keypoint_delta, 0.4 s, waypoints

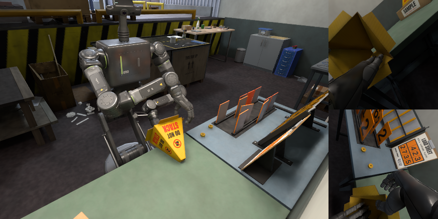R 111 530 765, -16 97 -17, 97 13 -18, 36, tips 15 21 124, 21 72 125, 4 72 125, -12 73 121, -28 74 110. L -5 709 780, 16 95 -28, -48 33 82, 28, tips 55 -104 74, 27 -142 98, 5 -152 103, -18 -143 99, -40 -123 85. Base. Camera 1487, 2 53 85, 100 -3 0

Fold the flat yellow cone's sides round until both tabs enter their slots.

R476480473532514550532501518t500500500i500500500m500500500r500500500l500500500 L504498496500497501485513528t500500500i499503504m500520517r501504504l500500500 B500500500
